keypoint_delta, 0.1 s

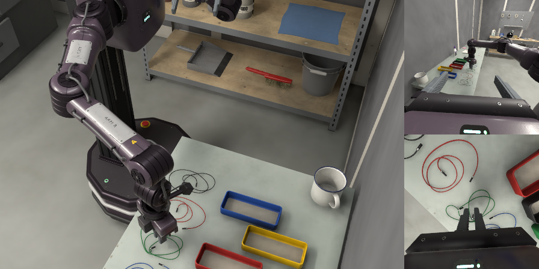R -117 1032 585, 0 100 0, 61 -1 -79, 12. L -27 712 1133, -15 21 -97, -99 4 16, 110. Camera 1066, -1 74 67, 100 1 0

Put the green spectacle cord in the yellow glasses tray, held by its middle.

R498503500500500501500501501 L500500500499500500499500500
